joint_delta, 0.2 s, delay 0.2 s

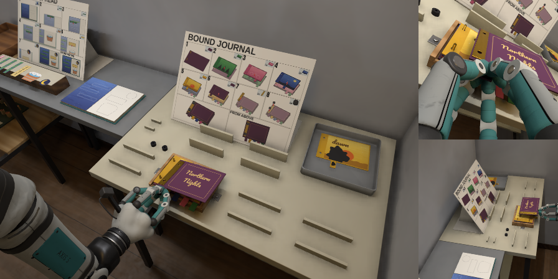R joints -44 34 143 21 -77 110, 495 303 73, 90 39 -17, 31 -88 -36, 3, tips 0 -10 144, 5 -2 145, 5 9 145, -5 7 144, -10 -3 145. Torso joints 579. Base. Camera 346 -121 703, 41 56 -72, 78 -62 -3

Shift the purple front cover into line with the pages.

R488526468491499568527t500525481i466511464m479469466r521471467l537511464 B500500500
